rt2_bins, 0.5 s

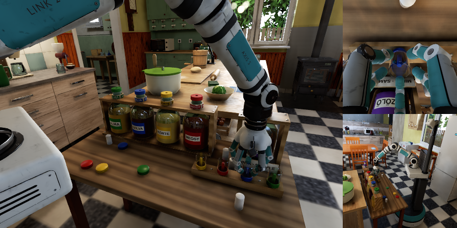R 640 -221 80, 0 0 -100, 56 83 0, 47, tips 0 -31 147, 31 -10 146, 19 26 146, -18 26 146, -31 -10 146. Base. Camera 117 -390 491, 65 65 -40, 69 -72 -3

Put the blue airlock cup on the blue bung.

0 128 127 122 128 128 128 207 128 134 128 124 130 128 125 125 128 131 124 128 132 130 128 128 128 128
